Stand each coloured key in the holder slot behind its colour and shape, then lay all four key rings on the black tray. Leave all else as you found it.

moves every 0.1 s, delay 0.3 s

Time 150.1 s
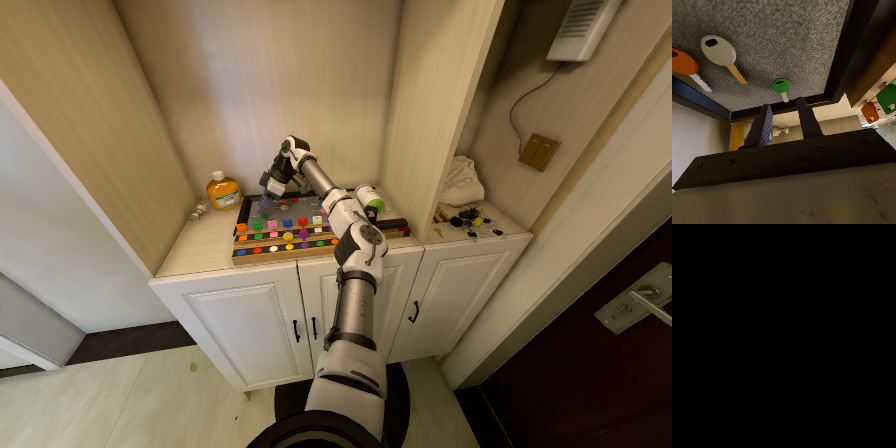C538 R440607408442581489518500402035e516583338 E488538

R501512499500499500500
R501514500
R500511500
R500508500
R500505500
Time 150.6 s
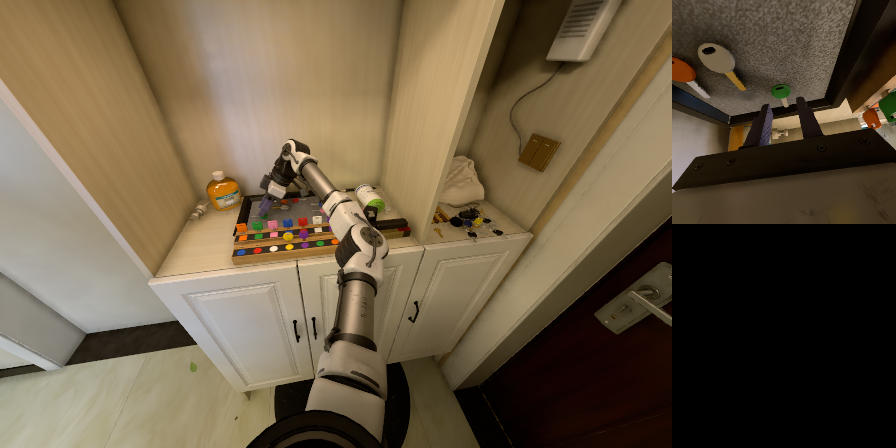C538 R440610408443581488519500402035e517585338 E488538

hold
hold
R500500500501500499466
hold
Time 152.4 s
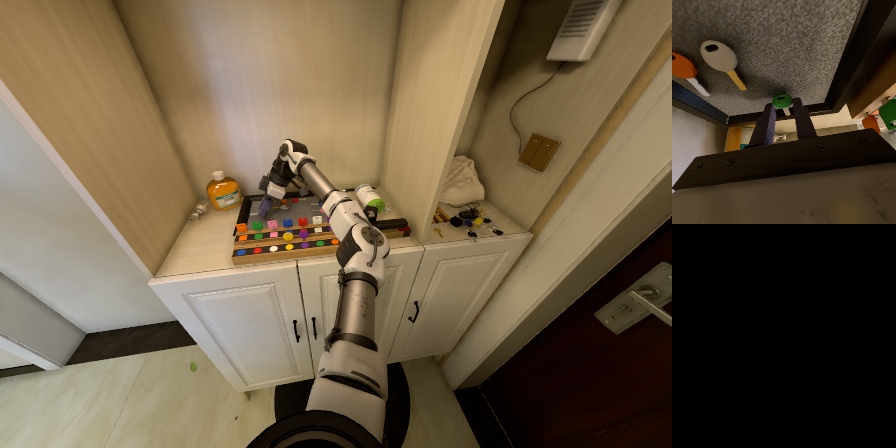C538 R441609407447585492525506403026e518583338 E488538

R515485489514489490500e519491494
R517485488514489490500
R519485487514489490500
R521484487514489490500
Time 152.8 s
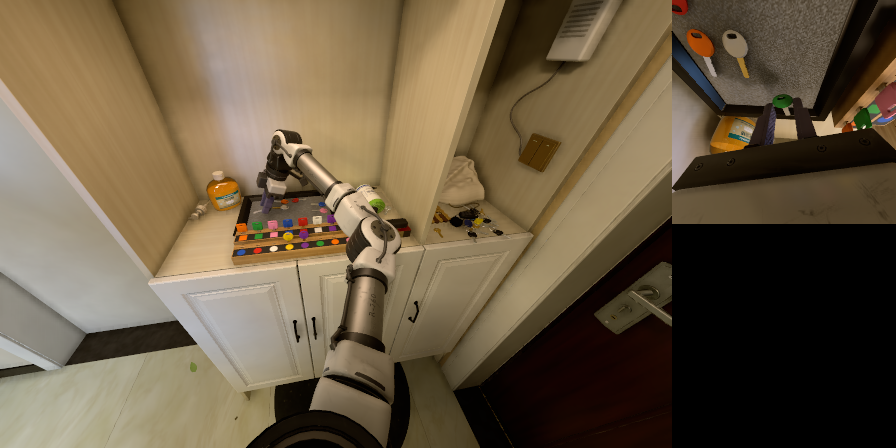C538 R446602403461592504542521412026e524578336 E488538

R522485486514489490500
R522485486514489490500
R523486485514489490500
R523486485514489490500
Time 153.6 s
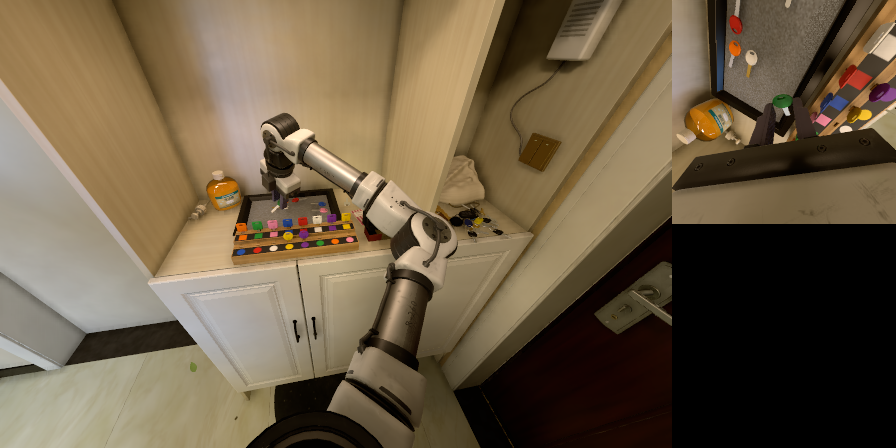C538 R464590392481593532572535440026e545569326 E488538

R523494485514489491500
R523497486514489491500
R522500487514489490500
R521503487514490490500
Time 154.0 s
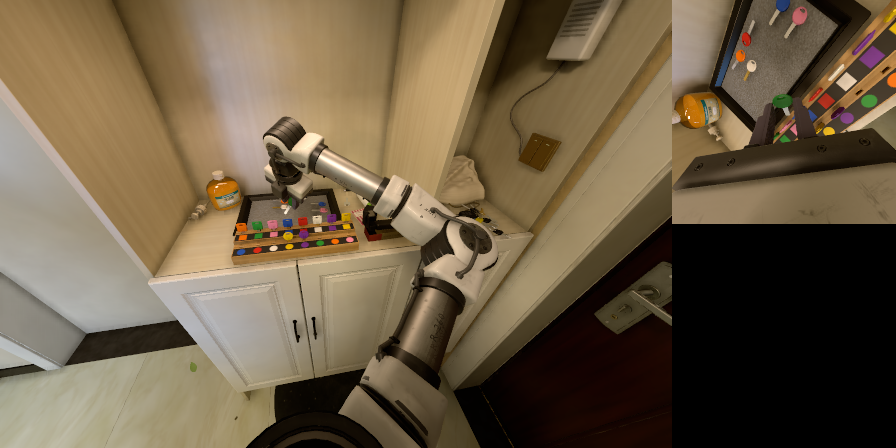C538 R473587386487587548585535460026e556567318 E488538

R520505487514490490500
R519507488514489490500
R517509489514489490500
R515511489514489491500
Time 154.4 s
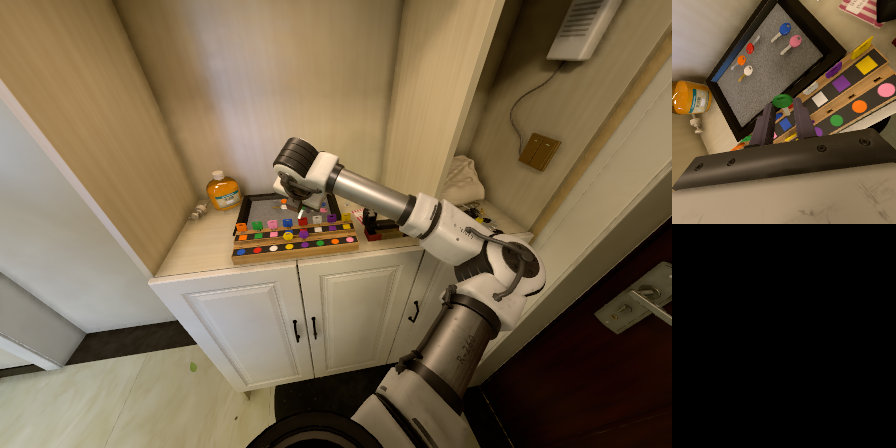C538 R482588381490577563594528480026e567568308 E488538

R512512489514489491500
R510512490514489490500
R508511491513490491500
R506510493512491492500
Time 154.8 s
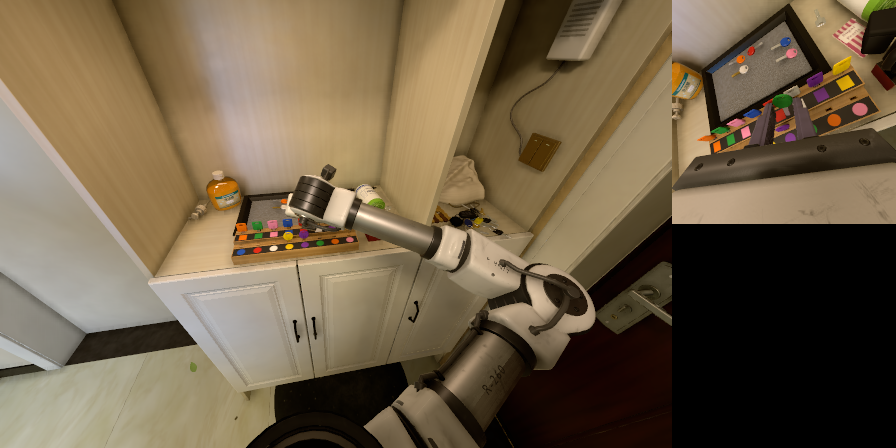C538 R488592376489564576599517501026e576574297 E488538

R504508495510493494500
R502506498507495495500
R500503499503497497500
R500501500501499499500
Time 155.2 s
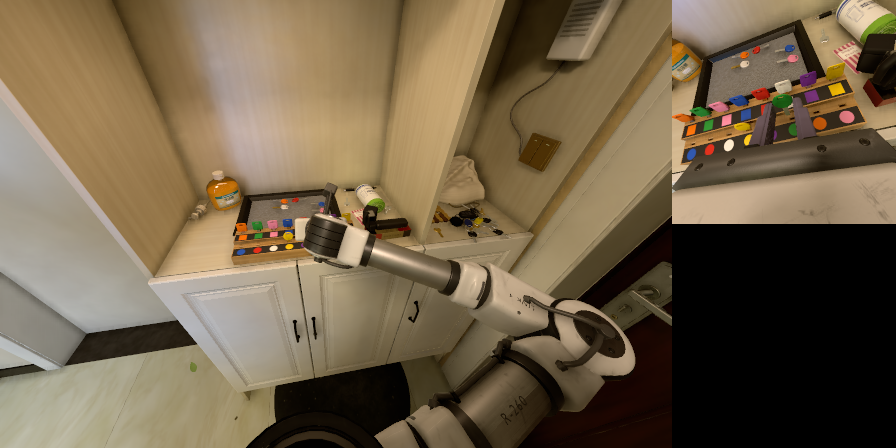C538 R491596373485552584599504515026e582580288 E488538

hold
hold
R500503500
R500506501500500501500
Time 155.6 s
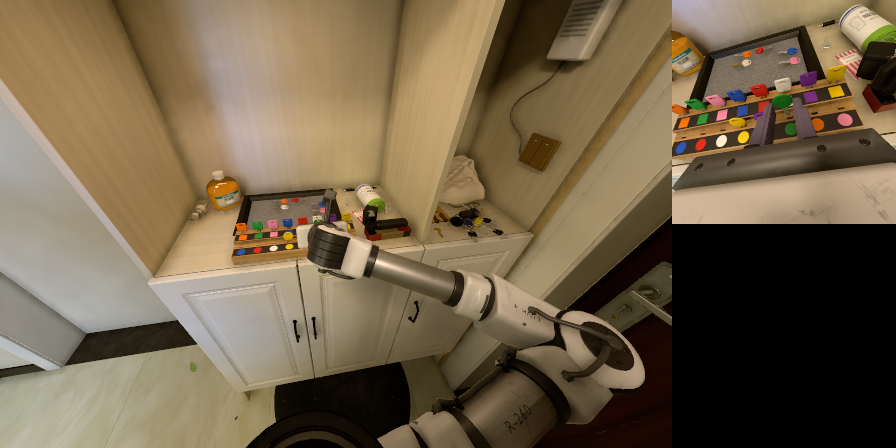C538 R491597373484549586598501518026e582581286 E488538

R500507501
R501505500
R500504499
R500505500
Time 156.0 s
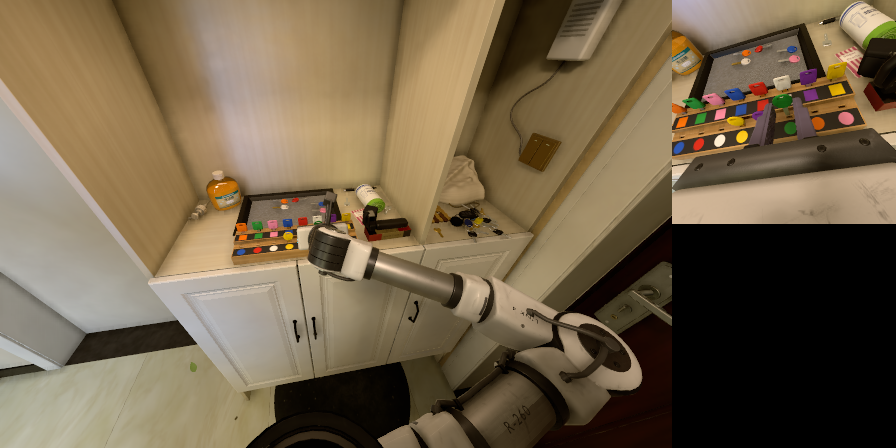C538 R491599373484549586598502518026e582583286 E488538

R500507500
R500508500
R500509500
R500509500
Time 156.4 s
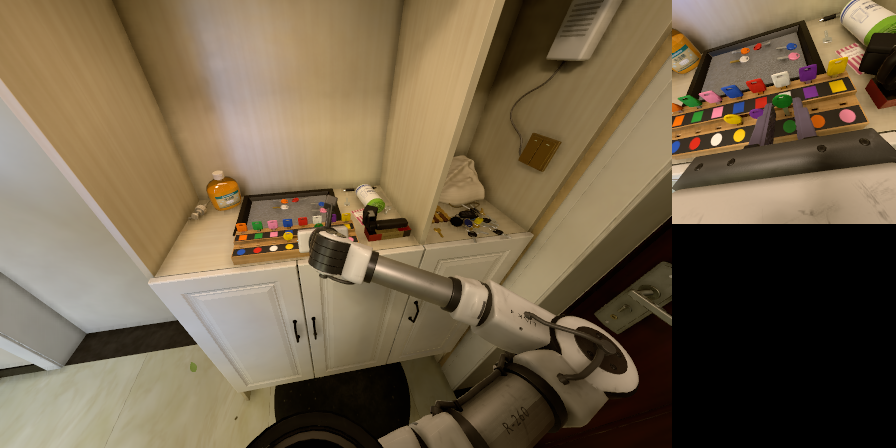C538 R491601373484549586598502518026e583584286 E488538

R500507500
R500505500
hold
hold
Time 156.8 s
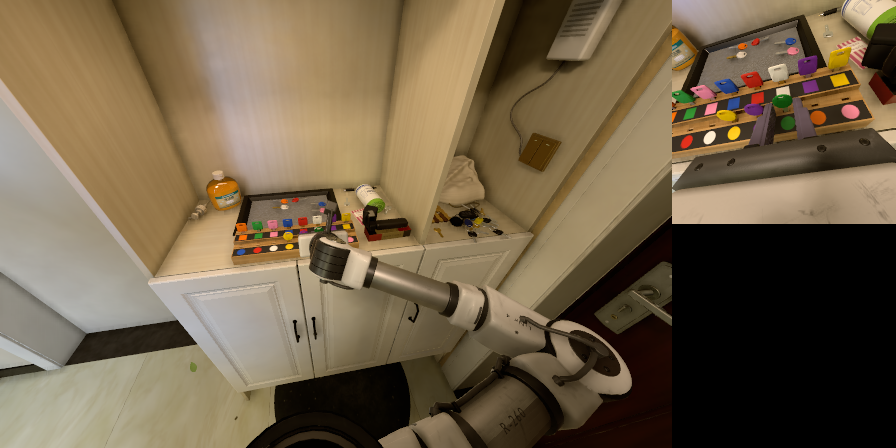C538 R491604373484549586598502518026e583587285 E488538

hold
R500500500500500500510
R500500500500500500509
hold
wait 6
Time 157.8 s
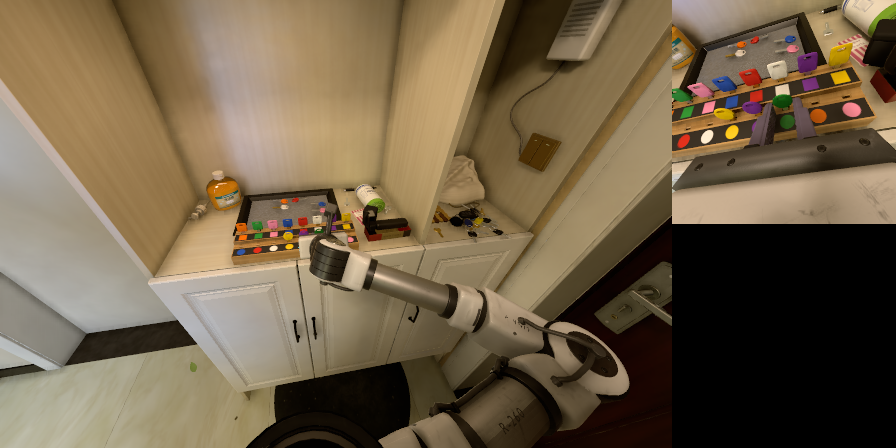C538 R491605373484549586598502518026e583588285 E488538

hold
R500499500499500500500
R500495500496500499500
R501490501492500498500
R500486501488500498500
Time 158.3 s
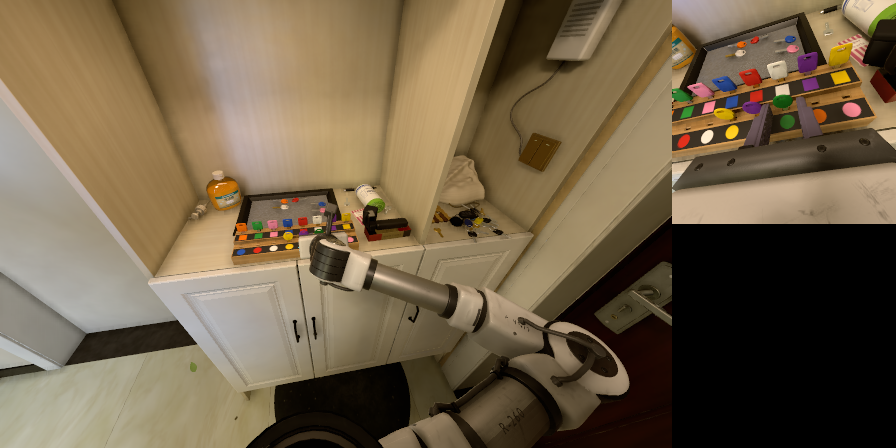C538 R491605373484550585598502518035e583587285 E488538

R500483502485500498500
R499480503483499497500
R499479506483502499500e485464518
R498482508485508504500e485474519
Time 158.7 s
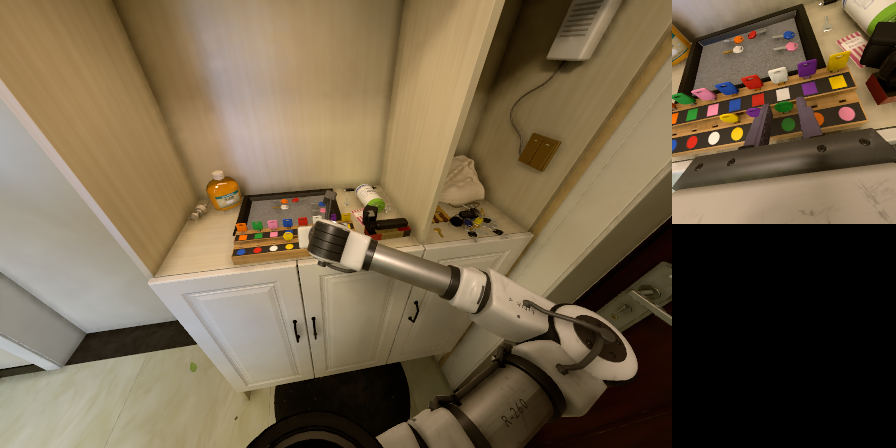C538 R492600374485562577598502517035e581577289 E488538

R498487510486512508500e486483518
R499492512487514509500
R499495514488514508500
R499497515488514508500
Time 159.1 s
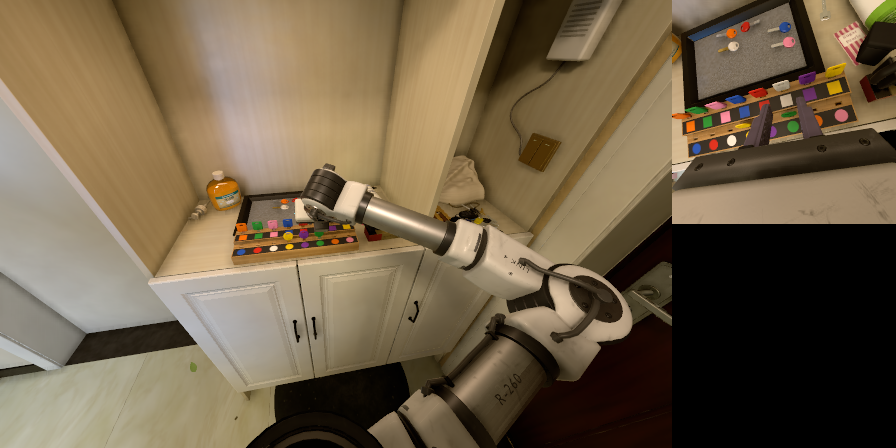C538 R491592377488577562599509508035e575566297 E488538

R499498517488514508500
R499500518488515509500
R499502518488515509500
R499504518488514509500
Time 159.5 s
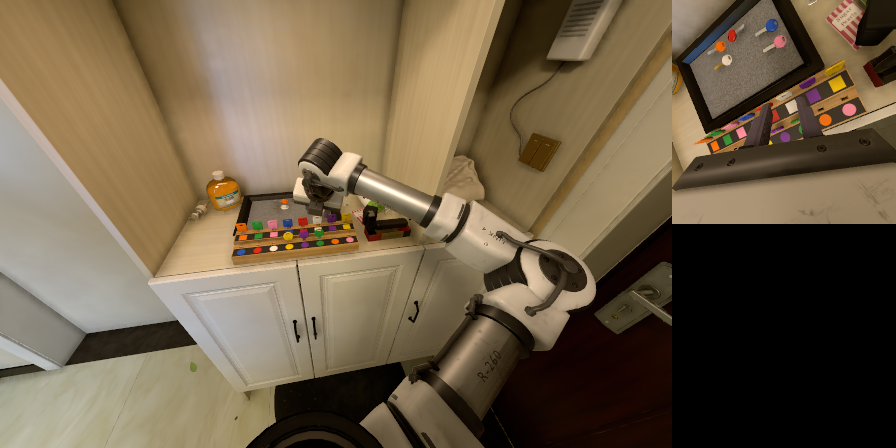C538 R490591383490586550597520485035e569563304 E488538

R499505518488514508500
R499506519488514508500
R499507519488514508500
R500508519488514509500
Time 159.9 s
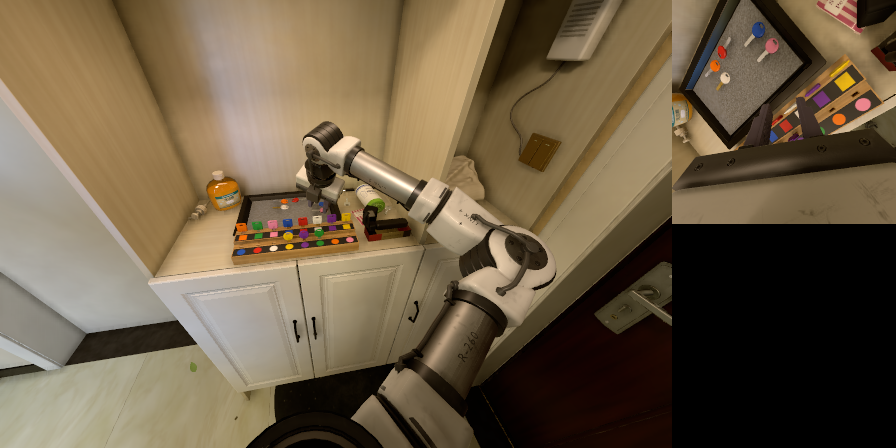C538 R490592390487592536588527462035e563563311 E488538

R500508519488514509500
R500509519488514509500
R500510518488514508500
R500511518488514508500
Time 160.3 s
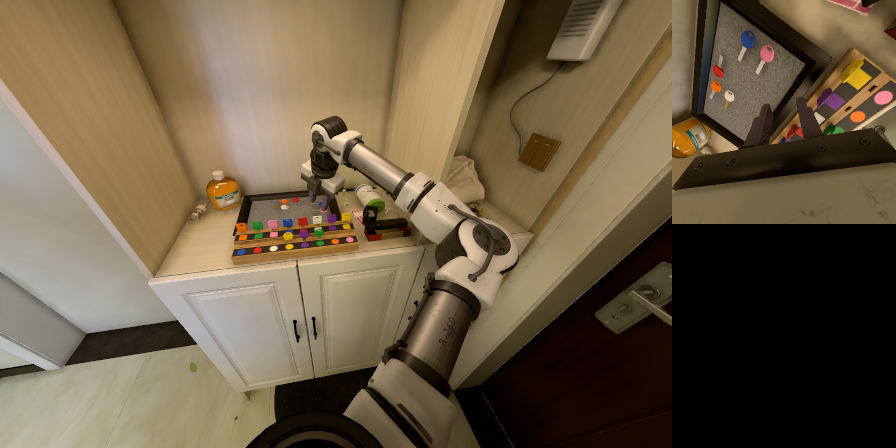C538 R490595398482596522575528440035e556565318 E488538

R500510518488514508500
R500510517488514508500
R501510516489514509500
R501510515489514509500
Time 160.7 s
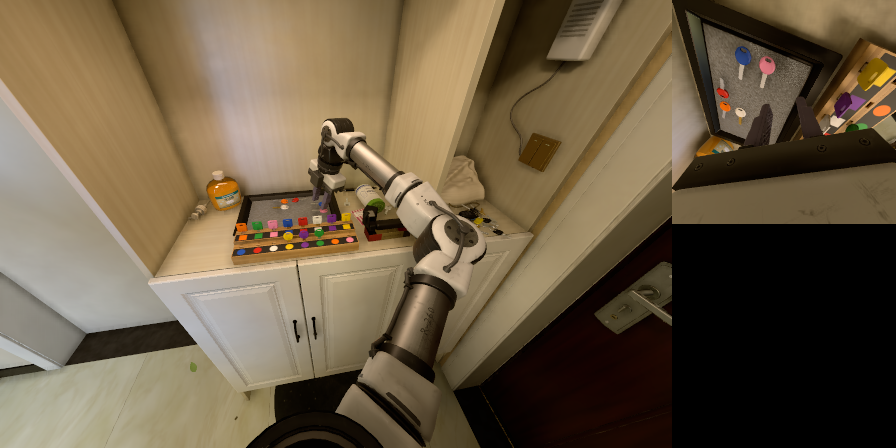C538 R490599405473596509558524422035e548568324 E488538

R501509514488514508500
R500508513488514508500
R500508511488514508500
R500507509489513508500
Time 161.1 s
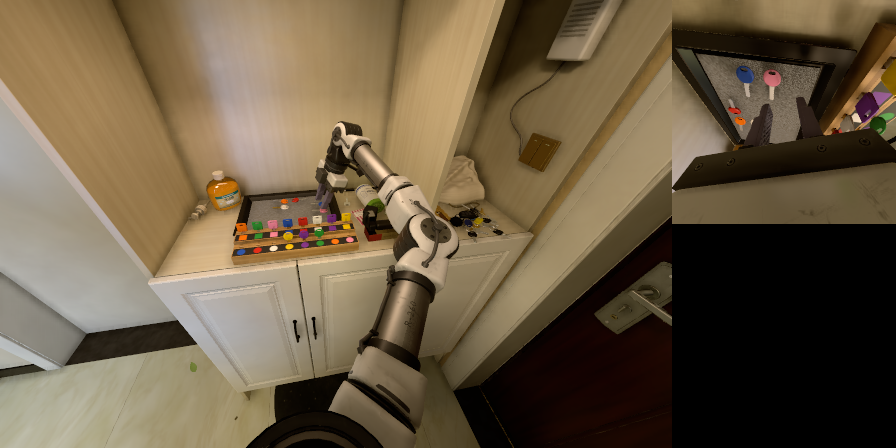C538 R490603412463593500538515409035e541571329 E488538

R500505507491511507500
R500503505493508505500
R500501503496505503500
R500500501
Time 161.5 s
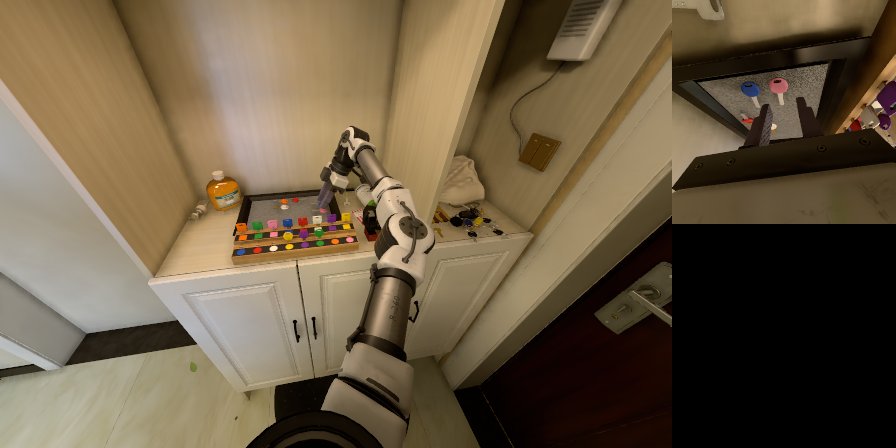C538 R490606415452587493520503402035e534574332 E488538

hold
hold
hold
R497502499
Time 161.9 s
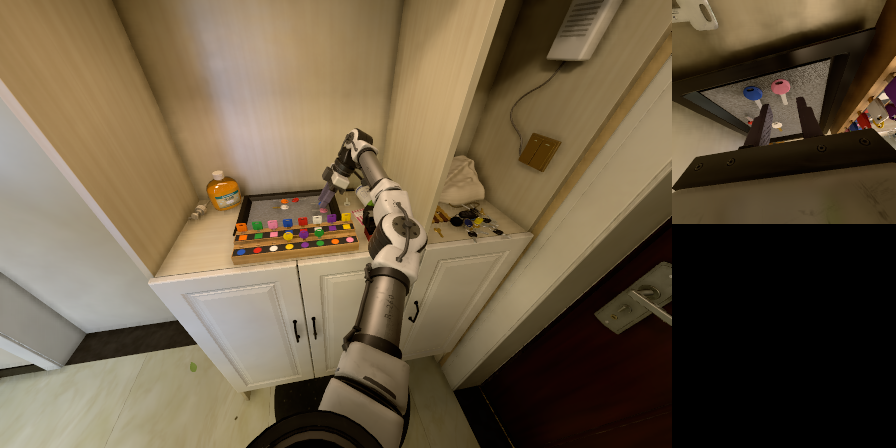C538 R490607416449586492516500401035e532574333 E488538

R494503499
R495506499
R497508500
R500510500
R500509500
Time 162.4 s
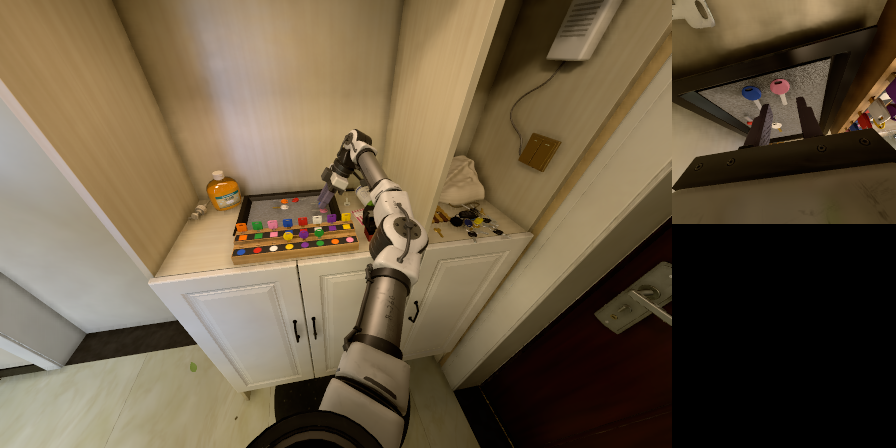C538 R489607416449586492516500401035e533575333 E488538

R500507500
R500505500
R502503500
R504501501
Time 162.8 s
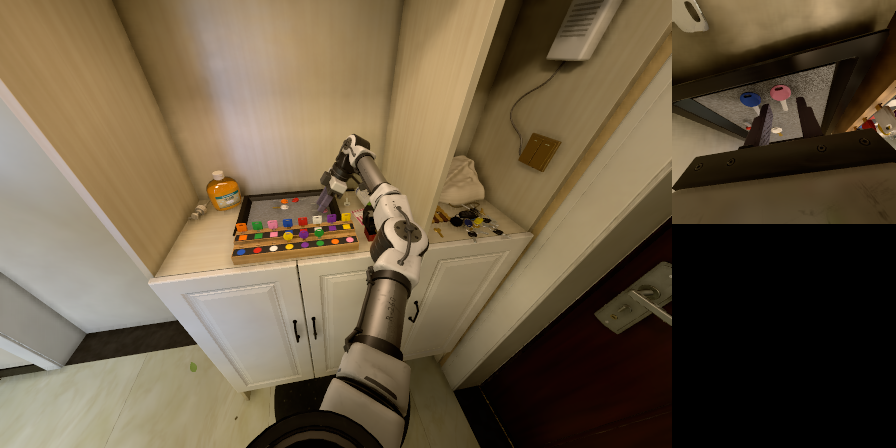C538 R488611416449586492516500401035e534577333 E488538

R505501501
R504501501
R503501501
hold
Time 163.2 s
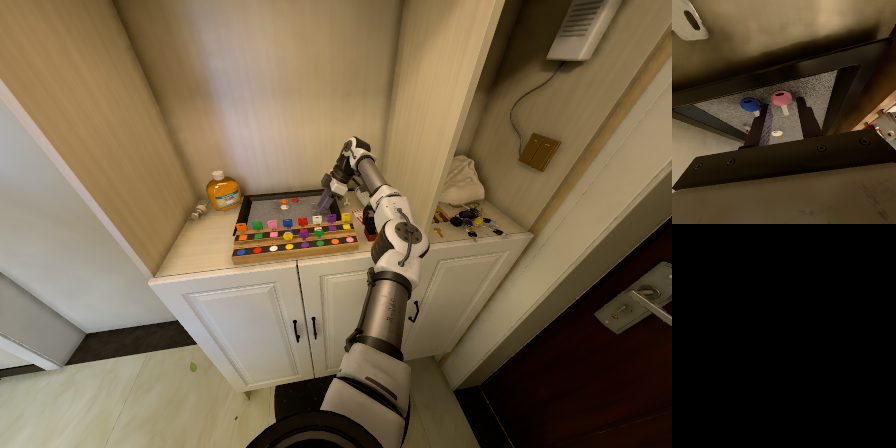C538 R489612416449586492516500401035e534577333 E488538

hold
R500500500500501499466
hold
R500500500500500500500
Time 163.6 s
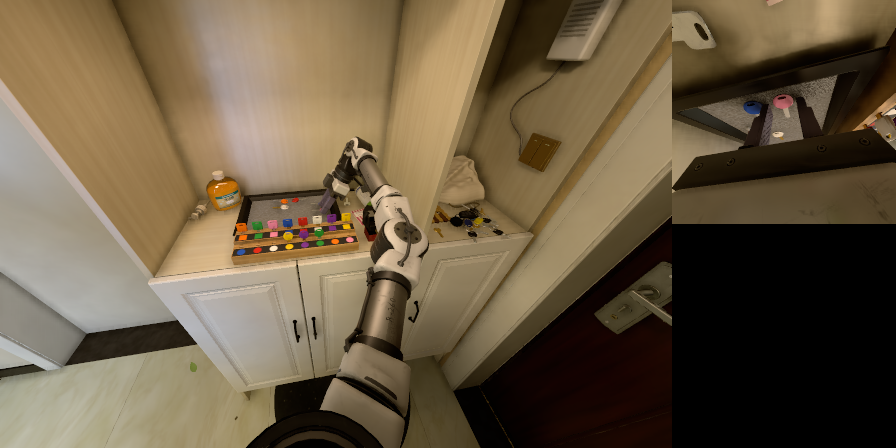C538 R490612416449586492516500401035e534577333 E488538

hold
R500500500
hold
hold
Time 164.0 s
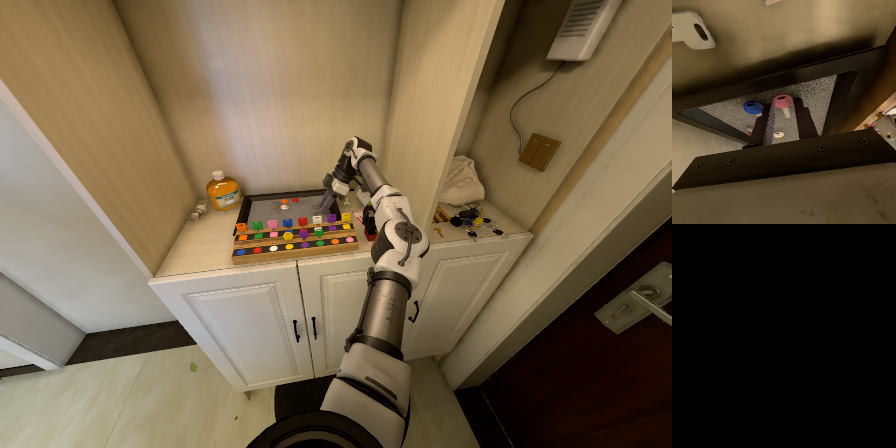C538 R490612416450586492515500401014e534577333 E488538

hold
R500497500500500500534
R500492500
R500488500
R500488500
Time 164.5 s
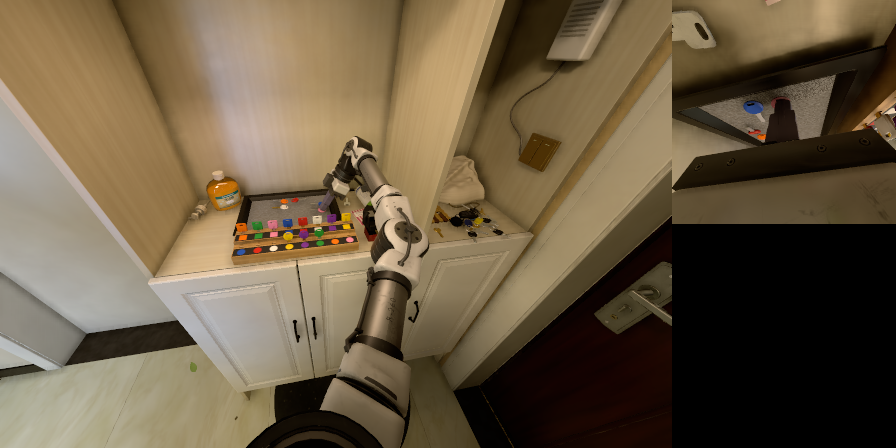C538 R490612416450586492515500401000e534577333 E488538

R500491500
R500495500
R500497500
hold
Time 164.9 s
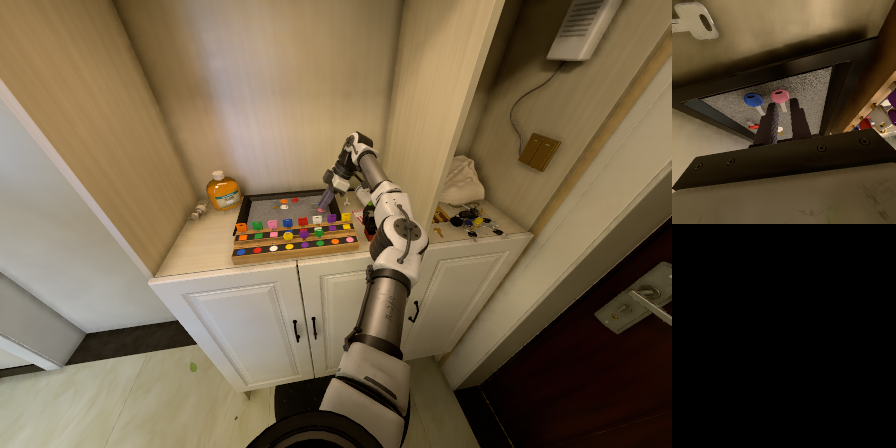C538 R490608416450586492515500401032e533574333 E488538

hold
hold
R499500501
R497500502500501500500
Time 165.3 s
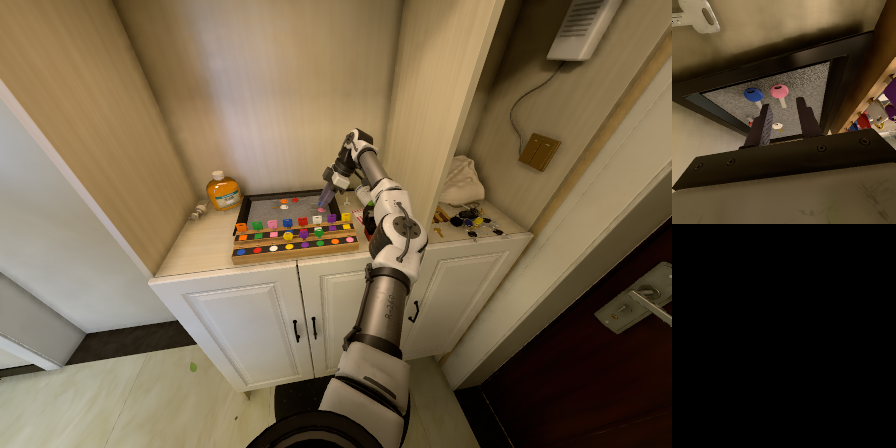C538 R490607416450586492515500401034e533574333 E488538

R496500502
R496499501
R497499501
R498499501500501500500
hold
